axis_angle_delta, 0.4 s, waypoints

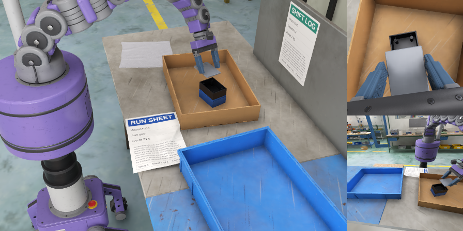R 671 76 147, 14 -47 -87, -96 -28 1, 69. Base. Camera 207 -1153 978, 19 74 -64, 97 -25 -1

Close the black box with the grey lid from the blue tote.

position: 0.2 -0.7 -0.1; rotation: -0.65 -0.60 0.47 0.2; gripper: 5.9
base: 0.0 0.0 0.0
